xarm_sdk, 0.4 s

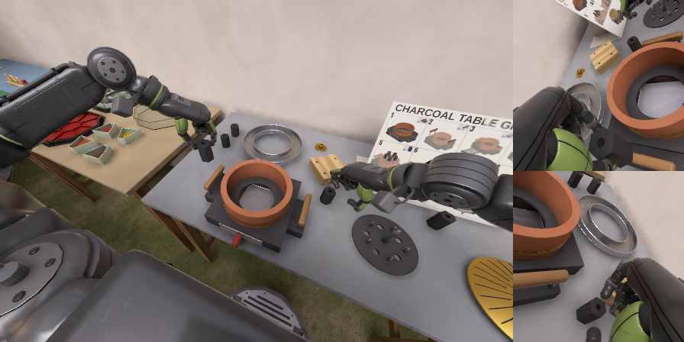R 417 -80 131, 3 5 -100, 69 72 6, 22, tips 17 21 106, 17 72 108, 7 44 74, -10 40 66, -21 39 60. L 376 306 217, 4 -4 -100, -62 78 -6, 17, tips 15 -24 124, 15 -69 126, 7 -45 63, -10 -43 56, -22 -41 51. Base. Head 23 48. Camera 94 32 514, 62 26 -74, 39 -92 0
right.set_servo_cartesian([417.2, -80.4, 131.2, 176.8, -0.8, 135.9])
right.set_gripper_position(193)
right.move_thumb(16.6, 21.3, 106.1)
right.move_index(16.9, 72.3, 107.8)
right.move_middle(6.5, 44.0, 74.3)
right.move_ring(-9.7, 40.1, 65.6)
right.move_little(-20.9, 39.2, 59.6)
left.set_servo_cartesian([376.1, 306.0, 217.1, -176.5, 0.3, -141.5])
left.set_gripper_position(152)
left.move_thumb(14.9, -24.5, 124.3)
left.move_index(15.0, -68.6, 125.5)
left.move_middle(6.6, -44.6, 63.1)
left.move_ring(-9.9, -43.1, 56.3)
left.move_little(-21.9, -41.4, 51.0)
base.move(0.0, 0.0, 0.0)
head.move(22.7, 48.1)

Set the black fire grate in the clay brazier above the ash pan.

right.set_servo_cartesian([411.7, -177.2, 119.8, 176.8, -0.4, 128.6])
right.set_gripper_position(183)
right.move_thumb(16.6, 22.3, 106.1)
right.move_index(16.9, 71.3, 107.8)
right.move_middle(6.5, 44.1, 73.7)
right.move_ring(-9.8, 39.7, 65.6)
right.move_little(-21.5, 39.4, 58.9)
left.set_servo_cartesian([376.1, 306.2, 217.2, -176.5, 0.3, -141.5])
left.set_gripper_position(25)
left.move_thumb(15.1, -27.8, 123.5)
left.move_index(15.2, -65.7, 124.7)
left.move_middle(6.6, -43.6, 67.0)
left.move_ring(-9.9, -41.5, 60.0)
left.move_little(-20.9, -40.9, 53.6)
base.move(-0.1, -0.2, 0.0)
head.move(22.6, 48.1)
